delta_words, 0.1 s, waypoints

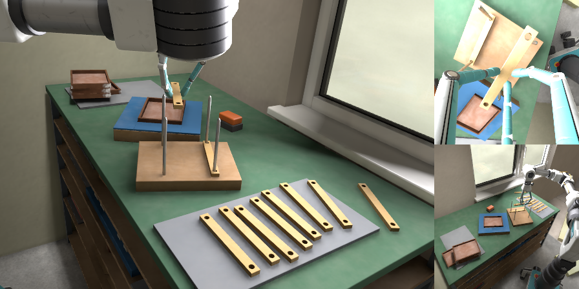R -79 279 835, 0 100 -1, -99 0 -15, 21, tips 0 -19 199, 12 10 198, -13 10 198. Base. Camera 1290, 4 44 90, 100 -8 0

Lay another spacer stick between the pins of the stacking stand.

R left 8 down 4 near 1 ccw 1 close 14t500507498i497495498m502496498 B500500500
